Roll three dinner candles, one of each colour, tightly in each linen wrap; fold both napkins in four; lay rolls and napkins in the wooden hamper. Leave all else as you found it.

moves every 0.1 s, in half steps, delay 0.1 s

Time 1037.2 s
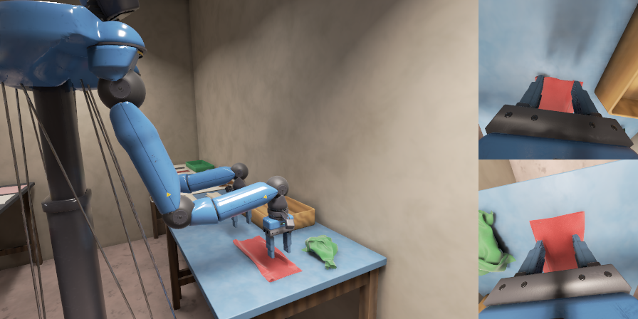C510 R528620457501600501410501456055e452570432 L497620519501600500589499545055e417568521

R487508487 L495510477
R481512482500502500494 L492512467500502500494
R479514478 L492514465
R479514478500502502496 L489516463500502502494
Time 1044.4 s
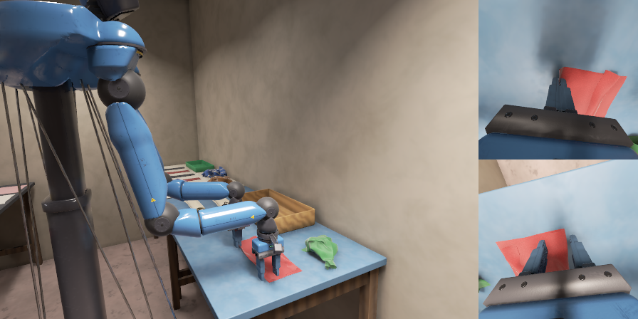C510 R518635449500600500409500459045e441573427 L492635502500600500591500542002e414569517

R498500499
R498500499500500500494
R498500499
R496500499500500500494
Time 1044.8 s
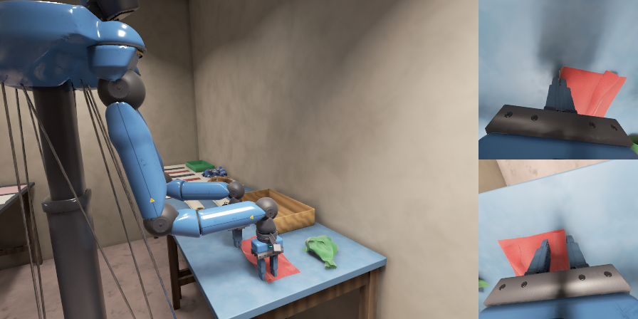C510 R517635448500600500409500458034e440573427 L492635502500600500591500542002e414569517

hold
R498500499500500500494
R498500499
R496500499500500500494
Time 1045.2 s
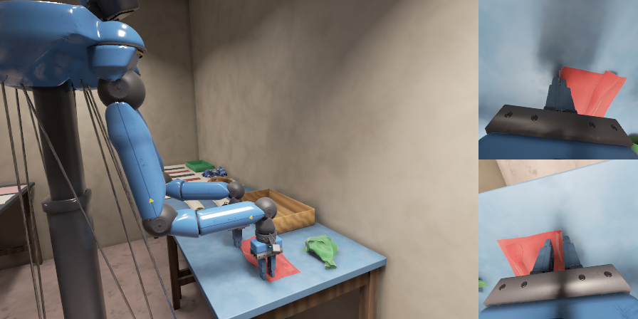C510 R517635448500600500409500458022e440573427 L492635502500600500591500542002e414569517

R496500499
R496500499500500500494
hold
R498500499500500500497
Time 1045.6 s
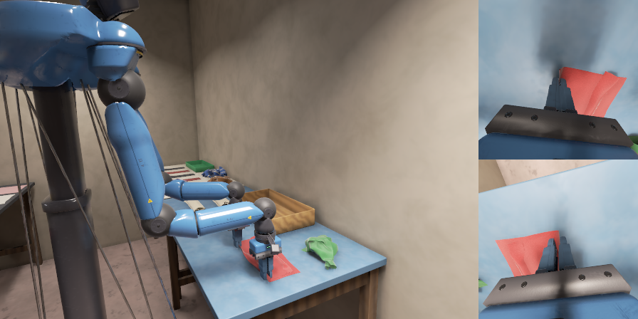C510 R516635448500600500409500458010e439573427 L492635502500600500591500542002e414569517

R498500499
R498500499500500500497
hold
hold
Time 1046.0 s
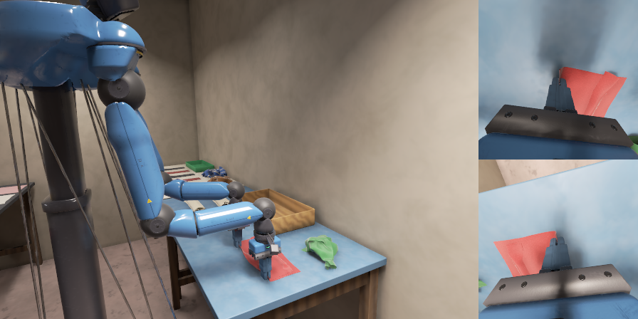C510 R515635448500600500409500458002e438573426 L492635502500600500591500542002e414569517

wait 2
R500492500500500500504 L500490500
R502480501 L502480500
R507466503 L507468503
R512458506 L512458506
